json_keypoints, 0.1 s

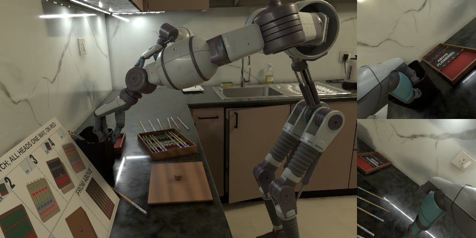R 676 -332 1066, 0 0 -100, 100 0 0, 119, tips 21 -14 152, 30 130 154, 6 130 154. L 890 320 929, 9 -2 -100, -95 29 -10, 0, tips 22 -48 153, 34 -67 155, 9 -65 153. Base. Camera 814 1361 1284, -16 -95 -28, -98 18 -4
{"right": {"points": [676.4, -331.3, 1186.5, 606.9, -331.6, 1066.5, 745.9, -331.5, 1066.5], "thumb": [21.3, -13.6, 151.9], "index": [29.9, 129.7, 153.6], "middle": [5.7, 130.4, 154.5]}, "left": {"points": [878.9, 323.4, 1048.7, 880.6, 323.4, 928.3, 899.6, 317.6, 930.2], "thumb": [21.9, -47.6, 152.9], "index": [33.9, -67.1, 154.8], "middle": [8.9, -65.5, 153.4]}, "base": [0.0, 0.0, 0.000]}

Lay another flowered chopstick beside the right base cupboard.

{"right": {"index": [30.0, 129.5, 153.6], "middle": [5.7, 130.2, 154.5]}, "left": {"points": [879.3, 322.4, 1048.7, 880.7, 322.5, 928.3, 900.3, 316.7, 930.3], "thumb": [22.8, -59.4, 149.0], "index": [32.4, -60.4, 152.5], "middle": [8.8, -60.7, 151.4]}, "base": [-0.1, 0.0, 0.000]}
